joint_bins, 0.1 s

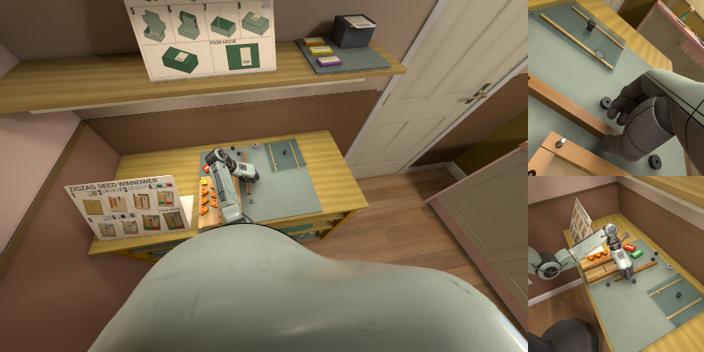R joints -1 23 76 -38 -104 94, 615 -118 51, 0 0 -100, -19 -98 0, 26, tips 19 33 148, 30 79 150, 8 78 149, -13 48 79. Torso joints 748. Base. Head -20 57. Camera 96 -24 876, 52 -19 -84, -34 -94 0

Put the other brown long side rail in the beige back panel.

128 128 126 128 130 129 58 128 128 128 128 128 128 128 128 128 128 128 128 128 128 128 128 128 128
